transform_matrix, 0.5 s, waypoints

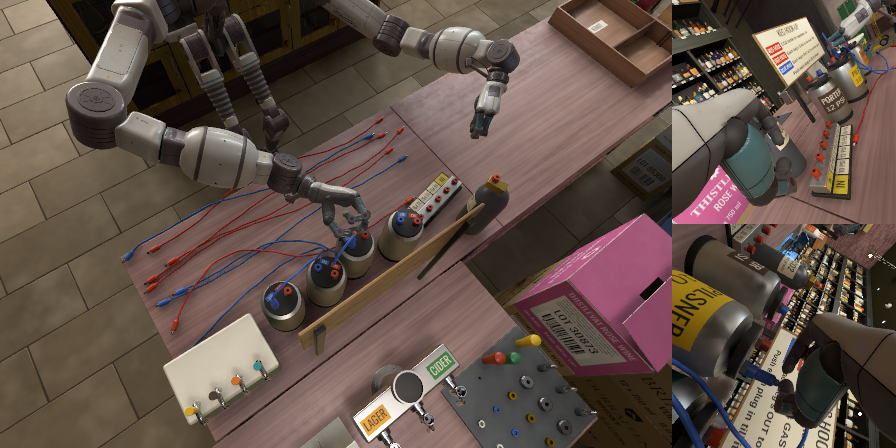R 968 -117 262, 97 -19 -12, 19 98 -1, 2, tips 23 41 134, 27 72 135, 8 55 88. L 887 428 195, 31 -35 -88, -57 67 -47, 10, tips 24 -36 133, 26 -80 135, 8 -54 93. Base. Camera 1223 -412 1184, -31 27 -91, 58 81 4
right matrix: -0.123 0.193 0.974 0.968 0.010 0.981 -0.193 -0.117 -0.992 -0.014 -0.122 0.262; gripper: 0.002; thumb: 0.023 0.041 0.134; index: 0.027 0.072 0.135; middle: 0.008 0.055 0.088
left matrix: -0.761 -0.572 0.307 0.887 -0.649 0.673 -0.353 0.428 -0.004 -0.468 -0.884 0.195; gripper: 0.010; thumb: 0.024 -0.036 0.133; index: 0.026 -0.080 0.135; middle: 0.008 -0.054 0.093
base: 0.000 0.000 0.000

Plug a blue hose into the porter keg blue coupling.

right matrix: -0.125 0.191 0.974 0.867 0.008 0.981 -0.192 -0.095 -0.992 -0.016 -0.124 0.295; gripper: 0.011; thumb: 0.025 0.036 0.133; index: 0.026 0.080 0.135; middle: 0.009 0.055 0.093
left matrix: -0.761 -0.572 0.306 0.887 -0.649 0.673 -0.353 0.428 -0.004 -0.468 -0.884 0.195; thumb: 0.024 -0.037 0.133
